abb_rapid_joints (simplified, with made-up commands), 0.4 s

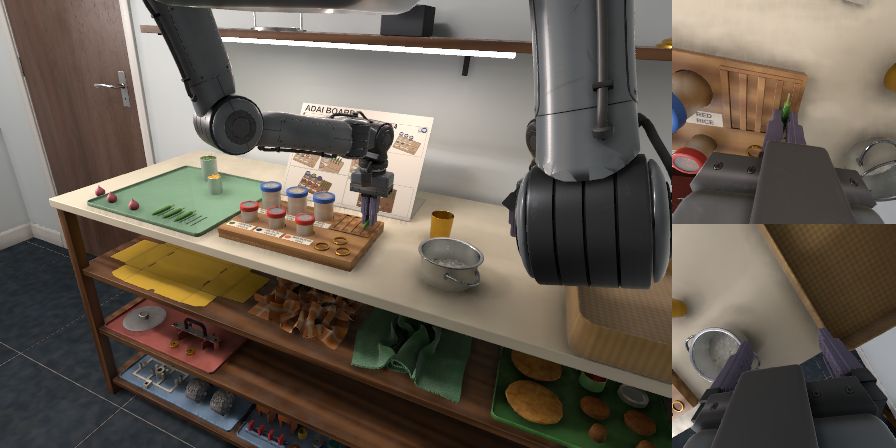R joints -29 13 14 124 -43 -74 64, 315 -337 958, 32 -13 -94, -39 -92 0, 94. L joints 10 -6 -26 73 7 -84 20, 446 44 857, 0 -1 -100, 1 -100 1, 9. Torso joints 617. Base. Camera -441 -271 1289, 82 38 -43, 43 -90 3
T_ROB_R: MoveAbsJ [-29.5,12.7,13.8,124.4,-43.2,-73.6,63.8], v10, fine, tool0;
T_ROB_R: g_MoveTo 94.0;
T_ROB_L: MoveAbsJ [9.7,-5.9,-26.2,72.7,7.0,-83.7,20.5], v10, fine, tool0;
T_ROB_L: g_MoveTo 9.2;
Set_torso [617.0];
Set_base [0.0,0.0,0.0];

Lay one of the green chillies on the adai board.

T_ROB_L: MoveAbsJ [10.4,-6.4,-25.6,70.0,6.8,-81.7,20.3], v30, fine, tool0;
T_ROB_L: g_MoveTo 6.9;
Set_base [0.1,0.2,0.0];
